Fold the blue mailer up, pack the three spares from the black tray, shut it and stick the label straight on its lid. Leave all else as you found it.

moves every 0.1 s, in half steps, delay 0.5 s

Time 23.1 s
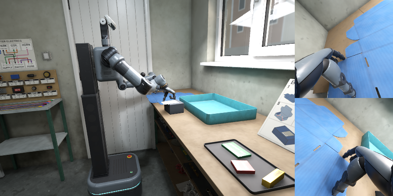C514 R538597596491600500599508515068t517487622i528599625m506544575r487540567e488546506 L524597697493600496413492451067t517513622i528402626m506456575r487460567e425564654

R475510483 L477506483
Ri499491502
Li500504501
R497510497 Li499505501
Ri499493501
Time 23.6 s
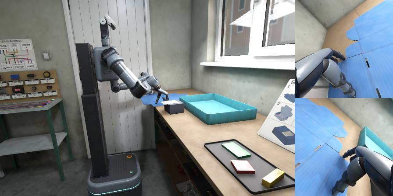C514 R524597587492600500599508515068t517487622i528599625m506544575r487540567e481548495 L511597688492600496413491451067t517513622i528402625m506456575r487460567e411566647

Li499505501
Ri499494501
R497510497497502503500 Li499506501
hold
hold
R497510497498500505500i499494501 L499506498i499507502
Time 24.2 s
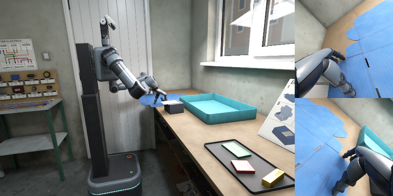C514 R523596587491600500599508515067t517487622i528598626m506544575r487540567e480549494 L510597687492600495413491451067t517513622i528402625m506456575r487460567e411566646

hold
hold
Ri499494501
R499508496t500501500i499494502 Li499505500
R502488495t500506502i499492501e511490500 L502492489499502503500i500503500
R513458493498502505500t500511502i499489498 L506470476499506503500i500502500
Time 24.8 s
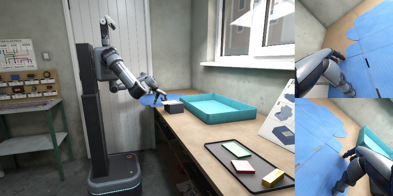C514 R523597587492600500599508514068t517487622i528598625m506544575r487540567e480549494 L510597687492600495413491451067t517513622i528403626m506456575r487460567e411566646

R529442504t500515501i501504499 L506468451501514497500i500498500
R544448516t500513497i501511499 L499488426502520495500i501490498
R559462528499500503500t500510493 L494502413502522493500i501490498
R570474535t500510486 L494506411500522494500i501491498e459498487
R576480539t500510490i500499500 L493508409500524494500e455490510
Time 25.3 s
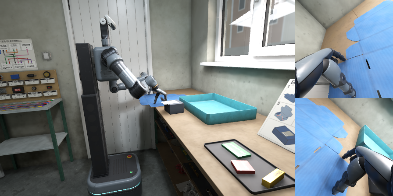C514 R524593586490600499599510513058t517492623i527590627m506544575r487540567e482547494 L510594684492600495412490453065t517513622i528407626m506456575r487460567e411566646

R577480538501500502500t500510501i499486502m500500498r500500498 L493508409502524493500e458490507
R577478538501500502500t500498502i500499499m500500499r500500501 L493508409502522493500
R575480537t500500495i500498498r500500501 L494506411500522494500
R577482536500500500500t500496495i500502497m500500501r500500501e532464554 L496510436500516494500
R577482536t500501494e531460557 L499514473
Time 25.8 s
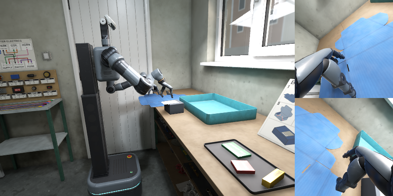C514 R542583594488599498598512513041t517513612i528598626m506544575r487540567e491543504 L509594660497600499404497474070t517513622i529396624m506456575r487460567e402566643

R577480538500500500500t500501497i500495493e527460563 L501520496500502500500
R576480539503500501500i499490486e524460566 L501518502
R577480538i499489485 L498510501501500496500
R579480537500502500500t500510498i499489500m500500498r500500498 L496502499500500487500
R556486527t500501500i500504504m500500499r500500499 L494500500500500483500
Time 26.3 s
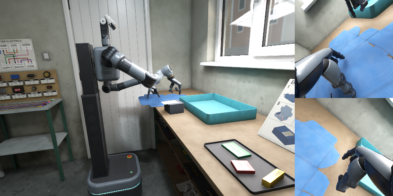C514 R562578604486599497598515513037t517514610i527590625m506544575r487540567e501534520 L509597644502600501401502486070t517513622i529396624m506456575r487460567e395565640

R524492513501500497500t500501500i500499499m500501500r500500501 L494498502502500482500
R504500501t501505499i500491491m500500499r500500499 L494498500502500482500
Rt501514497i499481489m500500497r500500497 L495498498502500482500
Rt500496501i500502497m500499500r500500499 L495500498503500480500t500498500
R500502500t499492501i501508500m500500502r500500502 L494502500503500480500t501498501
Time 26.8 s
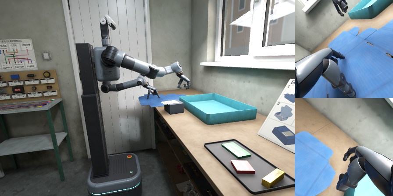C514 R580574613483599497598517513026t517519607i527579618m506544574r487540566e505521540 L508597645510599501401510487071t517514622i529396624m506456575r487460567e392564639

R505522502 L494502502502500487500
R514550503
R518566504t500498500
R516568503500500500500
R497554499499500504500
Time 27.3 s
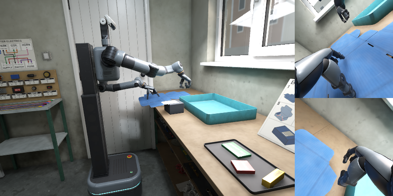C514 R580574612485599498598515513025t517518608i527575609m506543574r487540566e505522539 L507596644525597504404526488071t517514621i529396624m506456575r487460567e384561635

R471538496498500511500 Lt501498501
R449524493498500518500
R440516492497500522500
R457510492497500516500 L504496499500504506500t500498501
R480504497498500507500 L506482498502512518500
